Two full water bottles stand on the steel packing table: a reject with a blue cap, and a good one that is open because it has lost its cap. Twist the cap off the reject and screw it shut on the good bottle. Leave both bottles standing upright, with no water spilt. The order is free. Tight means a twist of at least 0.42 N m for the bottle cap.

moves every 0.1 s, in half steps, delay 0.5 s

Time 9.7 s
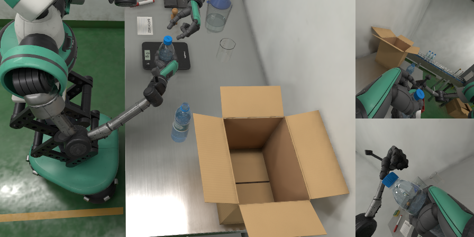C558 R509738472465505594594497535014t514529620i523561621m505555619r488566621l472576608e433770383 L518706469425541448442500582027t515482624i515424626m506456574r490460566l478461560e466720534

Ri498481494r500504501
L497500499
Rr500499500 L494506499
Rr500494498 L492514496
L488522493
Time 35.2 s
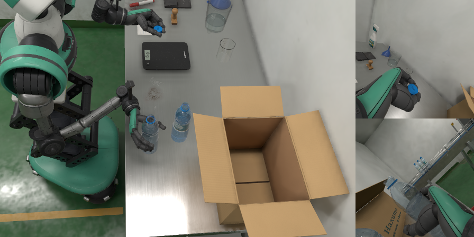C558 R506751382589505455455494411079t515500624i521594626m504594625r487594622l473593608e407775386 L505705465577541451446500416002t517465622i517443623m506453562r490457555l478458551e460692549

R455496523
R439494531
R427492539e448494515
R436490552502504499500e463500532
R458490564503508498500e494506549
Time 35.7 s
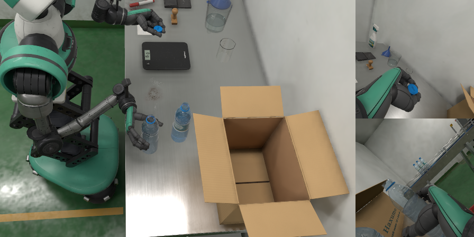C558 R503751384589505455455494411086t515497624i521597626m504597625r487597622l472598605e405775386 L505705465577541451446500416002t517465622i517443623m506453562r490457555l478458551e460692549

R512492572502512496500
R560496573502516496500
R588496574503518498500e618506590
R590498570505518497500t500504500i500498500m500498500r500498500l500498501e635492562
R584496554503514498500t500507501i500497501r500496500l500496502e625482544
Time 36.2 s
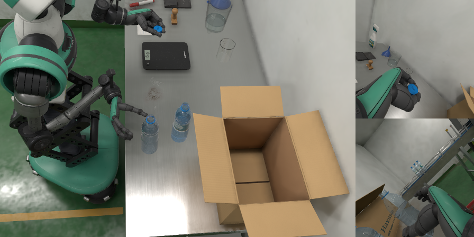C558 R487749394588506454454495411086t515497624i521597625m504597625r487597622l472599605e395774389 L505705465577541451446500416002t517465622i517443623m506453562r490457555l478458551e460692549

R578496534503512498500t501527500i500487501m500493500e596478539
R560498511t500502500i500499500m500499500e559482523
R539498493t501515499i500492500m500494500e532490501
R517500489t500487499i500505499m500501500e512498489
R504500492
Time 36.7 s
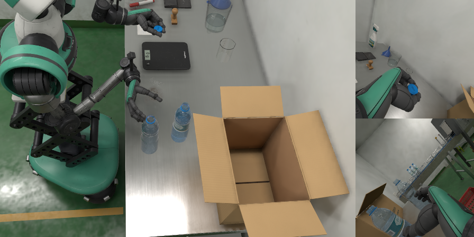C558 R502749411581505441441499419082t515499624i521596626m504596625r487596622l472597606e416776409 L505705465577541451446500416002t517465622i517443623m506453562r490457555l478458551e460692549

Ri500505499
hold
hold
hold
Lt504463479
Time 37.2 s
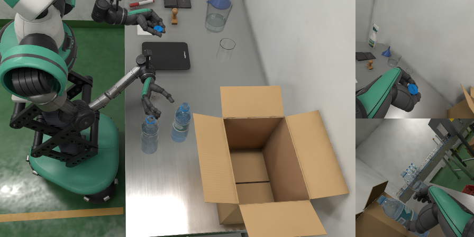C558 R513749413578505438438500422067t515509625i521590626m504592626r488594622l472595607e431772413 L505705465577541451446500416002t517465622i517443623m506453562r490457555l478458551e460692549

R504502495
R511504488
R523508477e520496479
R538514463500502500500e526494473
R545514456e526494478
R543510460e516496492
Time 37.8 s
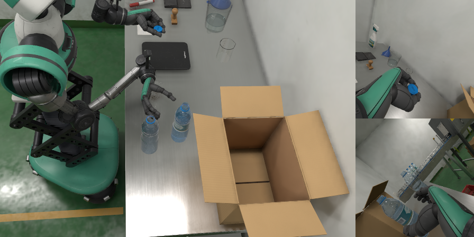C558 R513749412578505438438500422077t515501624i521593625m504593625r488594622l472595607e431772413 L505705465577541451446500416002t517465622i517443623m506453562r490457555l478458551e460692549

R538502467e512496499
R538498470
R536500471t500507500i500494500m500495500r500495500l500495502
R534500472t500513500i500488500m500489500r500489500l500489502
R529500476t500513500i500488500m500488500r500488500l500488501
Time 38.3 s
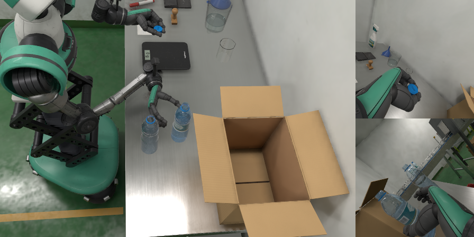C558 R521751404578505437437500422077t515501624i521593625m504593625r487594622l472595607e435771409 L505705465577541451446500416002t518465622i517443623m506453562r490457555l478458551e460692549

R524500479t500512500i500488500m500488500r500488500l500489500
R519498485t500510500i500488500m500488500r500488500l500489500
R517498486t500496500i500488500m500488500r500488500l500501500
R514500488i500488500m500487500r500488500
R512500492t500511499i500496499m500498499r500498499l501499500
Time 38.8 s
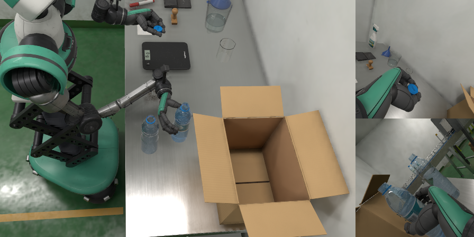C558 R530751397578505437437500422060t515510624i521584625m504585626r488586622l472586610e439770408 L505705465577541451446500416002t518465622i517443623m506453562r490457555l478458551e460692549

R507500496t503539490i500486495m500495497r500494498
Rt506555477i499477490m500491495r500493498l500496500
Rt505548477i499474489r501491498l500495500
R500500500t505544476i499475489m501493497r501492498l501492501
Rt504544476r501494499l501492501
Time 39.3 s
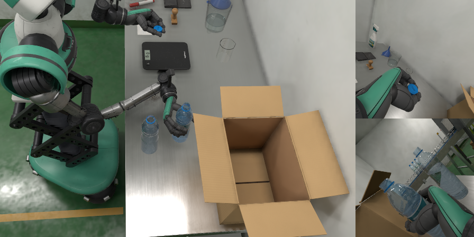C558 R535752393578505437437500422040t515511624i521567626m504566626r487568622l472582609e442768407 L505705465577541451446500416002t518465622i517443623m506453562r490457555l478458551e460692549

Ri498477491m500499499l501491501
Ri495480493r500496499l500491501
hold
Ri498478492r499499500
hold
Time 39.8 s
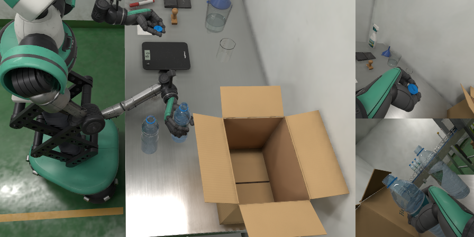C558 R536752393578505437437500422015t518529621i524561621m505557620r488564620l473581609e442768407 L505705465577541451446500416002t518465622i517443623m506453562r490457555l478458551e460692549

Ri502479493m500499500r500501500l503493500
R501502502
R499498503
R497490502500500500500t503544477r500495498l502493500
R493480504498500501500
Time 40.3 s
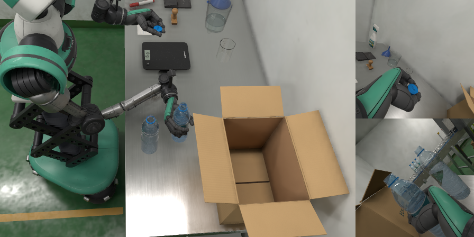C558 R535751392578505437437500422015t517529621i518562621m504557620r488564621l471580609e442768407 L505705465577541451446500416002t518465622i517443623m506453562r490457555l478458551e460692549

R491466511496496501500
R486456536497478499500e484508487
R481450561498460501500e468516481
R478458575500452500500e459518482
R479472581500452500500e461516488
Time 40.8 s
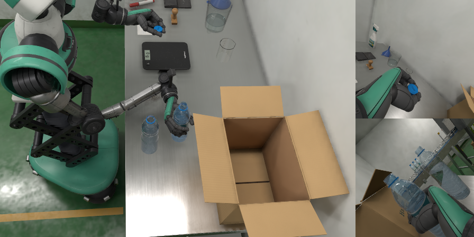C558 R535751393578506438438499422015t516529621i518562621m504556620r488563620l472579608e442768407 L505705465577541451446500416002t518465622i517443623m506453562r490457555l478458551e460692550

R483486586500450500500e463514484
R483492590500448500500e476510471 Lt502463479
R482496592500448500500e492504455
R479496591500448500500e508494444
R479494591498448501500e507492452
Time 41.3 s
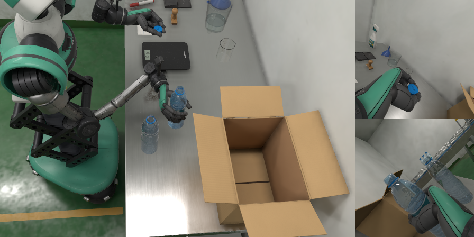C558 R532741406592505460460498408015t516529621i518562621m504556620r488563620l472579608e437771404 L505705465577541451446500416002t518465622i517443623m506453562r490457555l478458551e460692549

R479494591498448501500t502544477i502478492r500496499l501493501
R479494591498448501500
R477494592501448502500i503479494
R478494589501450502500r500499500
R480496585500452500500t503544478i502478493
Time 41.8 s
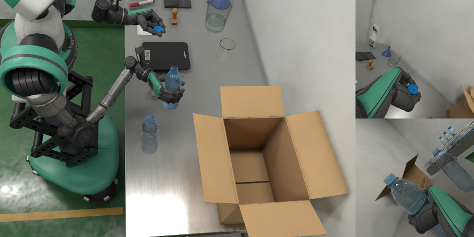C558 R528740431600505504504498400015t516529621i518562621m504556620r488563620l472579608e433772396 L505705465577541451446500416002t518465622i517443623m506453562r490457555l478458551e460692549

R482494574498458501500i498480493r500497499
R485496560498466501500
R489496541500476500500
R494496523500484500500
R497496509
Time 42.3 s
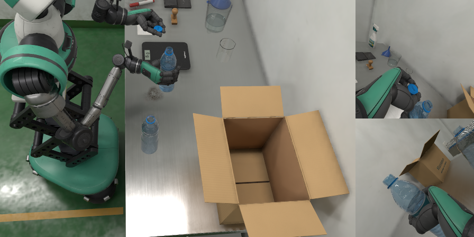C558 R522739456588505546546498411015t515528621i522562622m504556620r488563620l473580608e431772390 L505705465577541451446500416002t518465622i517443623m506453562r490457555l478458551e460692549

hold
hold
R500496500498500501500
hold
hold
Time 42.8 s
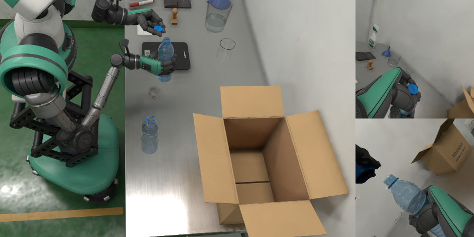C558 R519738469575505566566497425015t514529621i519562622m504556620r488562620l472580609e432771388 L505705465577541451446500416002t518465622i517443623m506453562r490457555l478458551e460692549

hold
L507500496
L517500493e500484493
L530502487e501474490
L537504487e501470487
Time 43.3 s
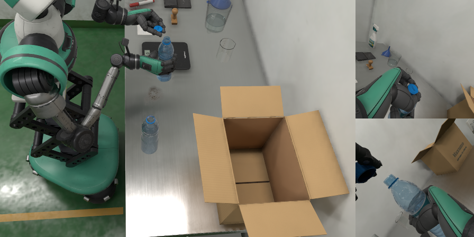C558 R519738469575505566566497425015t514529621i519562622m504556620r488562620l472580609e433771388 L505705465577541451446500416002t518465622i517443623m506453562r490457555l478458551e460692549

L533506488e500474486
Rt505543479l502493500 L523512492t503458474i507535478e501484490
L511510495t504455468i508539472e500488493
L503508498t503459474i507535478e498486494
Lt501463479i505531482
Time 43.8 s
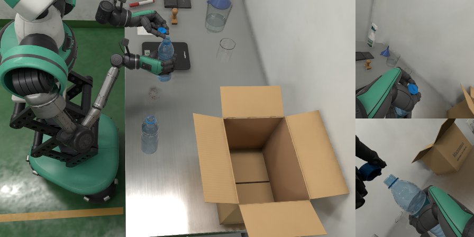C558 R519738469575505566566497425015t514529621i519562622m504556620r488562620l472580609e433771388 L509705463577541451446500416002t518465622i517443623m506453562r490457555l478458551e460690548

Rl501493501 Li506531483
hold
hold
hold
L499500503
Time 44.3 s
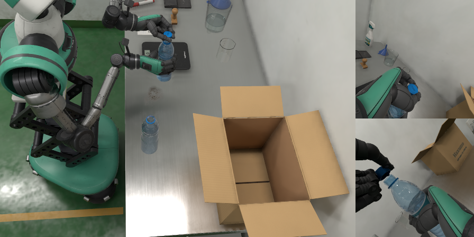C558 R519738469575505566566497425015t514529621i519562622m504556620r488562619l472579608e433771388 L514708461577541451446500416002t518465621i517443623m506453562r490457555l478458551e460685546

L498502504e495490503
L498504504e494484502
L498506501e496486498
L500508500e498490497
L500510500
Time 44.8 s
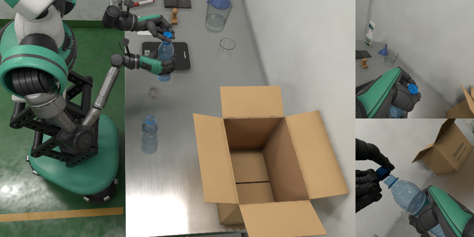C558 R519738469575505566566497425015t514529621i519562622m504556620r488562619l472579608e433771388 L514708461577541451446500416002t517465622i516443623m506453562r490457555l478458551e460684546

L498510501
L498512501
L498510501
L498510501
L497510499t502460476i506533479
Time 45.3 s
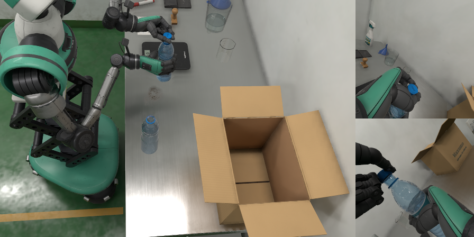C558 R519738469575505566566497425015t514529621i519562622m504556620r488562619l472579608e433771388 L514710462577541451446500416002t517465622i516443623m506453562r490457555l478458551e459682546

L500498500500500500500t504454468i508539472
L500496500t505452465i508540469
Li508540470
Rt506543479r499500500
Lt506453466
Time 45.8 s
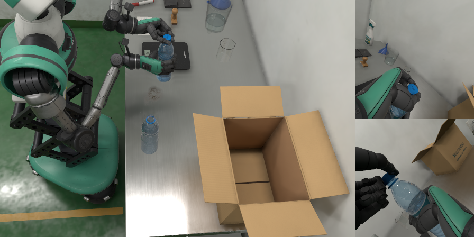C558 R519738469575505566566497425015t514529621i519562622m504556620r488562619l472579608e433771388 L514712462577541450446500416001t517465622i517444623m506453562r490457555l478458551e460683546

hold
Lt506451463i509541468
R498498501498496501500 L497500499500508500500
R498498501498488501500 L497502499500520500500
R497498502500480500500 L498502501498536501500
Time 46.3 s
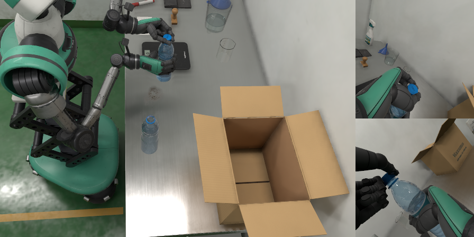C558 R519738469575505566566497425015t514529621i519562622m504556620r487562619l472579608e433771388 L514712462577540451446500416001t517465622i518444622m506453562r490457555l478458551e460683546

R495498503501474502500 L498502504499548503500
R495498503499470503500 L498502504498558501500
R495498503498468501500 L498500504500562500500
R496498501498466501500 L497500502500566500500
R496498501500466500500 L497502502498566501500e433510554
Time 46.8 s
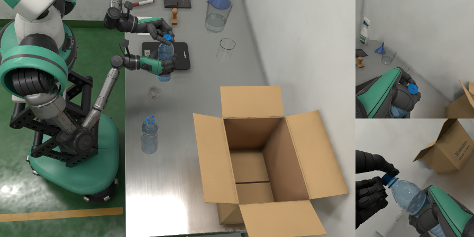C558 R519738469572506569570497428015t514529621i519562622m504556620r487562620l472579608e433771387 L514712462572541444439500421001t518465621i517444622m506453562r490457555l478458551e458683549

R494498499498466501500t506543480r500498499l501494500 L497502502498566501500
R494498499498466501500 L497502502499566503500
R496494498499472503500 L496498501498554501500
R498494497501480502500t506544479r501497499l501493500e517464465 L497496495496538501500
R498496497498486501500 L498498497497526499500
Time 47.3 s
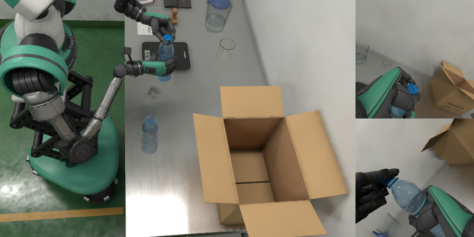C558 R517738471551506586586497449015t514528621i519562622m504556620r487562620l472579609e435766374 L512712461536542416408500461001t518465621i517444622m506453562r490457555l478458551e443689568

R499498498498488501500e518470476 L503492505499518498500e493382432
R499500498497488502500 L504494509501518497500e499436455
R500502500497488502500e518470476 L502498506500522500500e508476473
R498502501498482501500r500499500l501493501e527452465 L502498503500536500500e523484466
R497504499498472501500e536432457 L501498502501552502500e541492456
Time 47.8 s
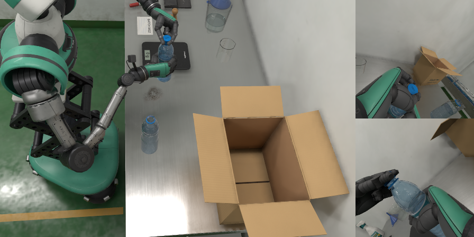C558 R514738472530504595595497470016t514528621i519562622m504556620r487562619l472578608e438759363 L510713460495540409400499505001t517465622i517444622m506453562r490457555l478458551e435677569

R497502495498466501500 L500498500503562501500
R497504492499466503500r499500500 L500500500503564501500
R496504493499468503500 L500500500502562499500
R497502495498470501500 L498498501500558500500
R498502497498474501500 L498496501500548500500
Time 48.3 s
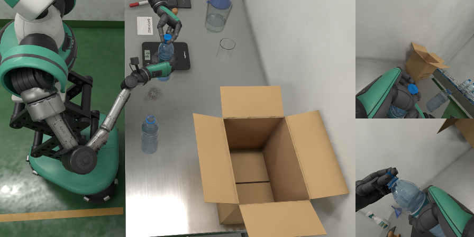C558 R513738473517505598598497483016t515528621i519562622m504556620r488561619l472577608e443752357 L510712461474540412404501528001t518465621i517444622m506453562r490457555l478458551e437662558

R498502497498480501500 L498496501500538500500t504455470i507537474
R499502496498488501500 L498496501500522500500t501479491i503518492m500501501
L501496502t500501500i500500501m500500501
L502496503i500499500
L504496507t500501499i500499499
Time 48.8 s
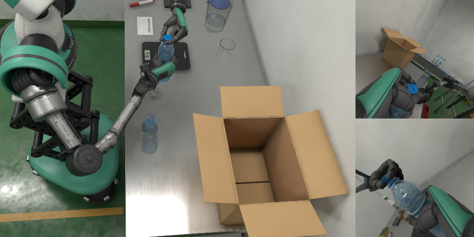C558 R511738473489505599599497511016t515528621i519562622m504556620r487562619l472577608e450737351 L508713463433540437431500573001t518464621i517444623m506453562r490457555l478458551e452665544

Rt504544478r501503502l500495500 L507498507t501500499i500500499
L510498508t500505500i500496500m500501501r500501501l500501501
R499498498 L509498506t499514502i499486501m500501504r500503503
Ri501479493r500504501l500494500 L507498507t497517502i498482501m500502508r500501505l501502505
R499496498502508499500 L502500506500488500500t498510502i498483501m500500506r500501504l501501504
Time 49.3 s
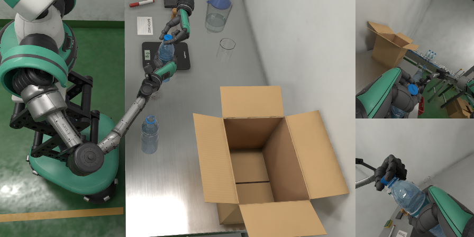C558 R510738472482506598598497518016t515528621i519562622m504556620r487562619l472577608e451734350 L509713463426540446442500581006t517468622i517441624m506453562r490457555l478458551e458669538

R500498500499516498500r500501500e493512500 L498500504500474500500t499503501i499495501m500502506r500500507l501501506
R501496502499524498500r501495498l501493500e494512502 L493498504500454500500t500499501i500503501
R502496503499532498500t504544479r501494498 L492498506502438499500i500505500m500502503r500500504l500501503
R504494502500538500500 L490496507502426499500i500503500
R504496499500542500500r500501501 L486498504500420500500m500500501l500500501
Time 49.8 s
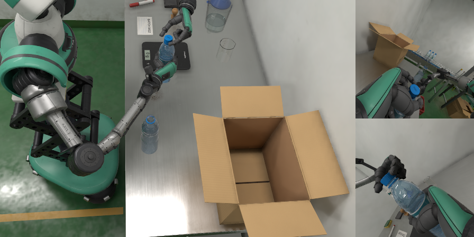C558 R511738472482505598598498518016t514528621i519562622m504556620r487566621l471576608e451734350 L511712465426540446441500581028t516482623i516424625m506455569r490459559l478460554e459670538

R506496498500542500500t504544478r499505502e502526521 L487500502500422500500
R504498499499538498500 L487502499500428500500
R504498499499534498500 L489506498503434501500e470606585
R504500499498534501500r500500499 L491508501504436502500
R504498499498534501500 L495500503503436501500
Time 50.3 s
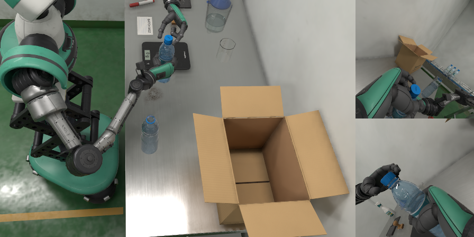C558 R513738472508505600600498492016t514528621i518562622m504556620r488562620l471576608e449738351 L511712465460540418410500544027t515483625i515424626m506457574r490460566l478461559e444663552

R504496499500536500500r500496499 L494498499500432500500
R503496498499540498500r501493498 L493496493500424500500e564494455
R505498497500542500500r501496499 L492498488499420498500e586454419
R505498497498540501500r500505501 L496498486501422497500e596438388
R505498497498534501500 L500500486502432499500t500494500i500506500e587450382
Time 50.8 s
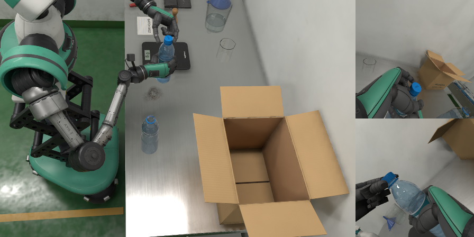C558 R516738471539506592592498461015t514528621i518562622m504556620r487566621l471576608e450746357 L510713464513541410401499485027t515483625i515424626m506457574r490460566l478461559e432679572

R502496499500528500500r499503501 L504498488502446499500t500488500i500512500
R500498500500518500500r500493498l500494501 L505502489502464499500t499488500i500513500
L504500492t500494500i500504500
Rr500499500 L506500494t502485495i503517494m500500499r500500499l501500499
Ri502478493r500507502 L507500496t505462481i508539479m500500497r500500497l501500497
